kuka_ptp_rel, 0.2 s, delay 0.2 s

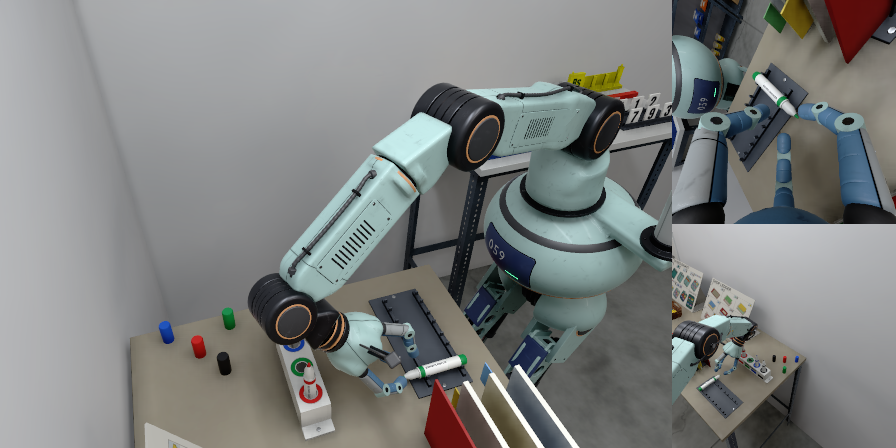R joints -13 61 56 16 98 15, 460 182 61, -69 14 -71, 71 -5 -70, 38, tips 0 -27 146, 24 14 147, -23 13 146. Torso joints 291. Base. Camera 772 593 759, -34 -70 -63, -90 44 0

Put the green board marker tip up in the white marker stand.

PTP_REL {A1 -0.42, A2 -0.99, A3 4.59, A4 0.17, A5 -3.85, A6 -0.76}
GRIP(38.0)
